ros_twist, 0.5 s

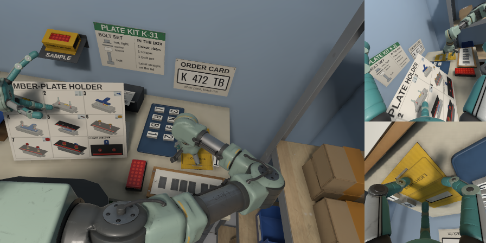R 465 -398 26, 26 -24 -94, 93 33 17, 73, tips 0 -44 147, 39 24 147, -38 22 147. L 448 77 322, 35 -93 -11, -92 -36 13, 142, tips 0 109 127, 94 -55 130, -94 -55 130. Base. Camera -58 -282 800, 66 -7 -75, 0 -100 9

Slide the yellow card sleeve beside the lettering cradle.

right_twist: {linear: {x: -0.005, y: 0.010, z: 0.002}, angular: {x: 0.00, y: 0.00, z: -0.07}}
right_gripper: {position: 0.075}
right_thumb: {thumb_x: 0.000, thumb_y: 0.000, thumb_z: 0.000}
right_index: {index_x: -0.002, index_y: -0.006, index_z: 0.000}
right_middle: {middle_x: 0.000, middle_y: 0.000, middle_z: 0.000}
left_twist: {linear: {x: 0.000, y: 0.000, z: 0.000}, angular: {x: 0.00, y: 0.00, z: 0.00}}
left_gripper: {position: 0.142}
left_thumb: {thumb_x: 0.000, thumb_y: 0.000, thumb_z: 0.000}
left_index: {index_x: 0.000, index_y: 0.000, index_z: 0.000}
left_middle: {middle_x: 0.000, middle_y: 0.000, middle_z: 0.000}
cmd_vel: {linear: {x: 0.000, y: 0.000}, angular: {z: 0.000}}
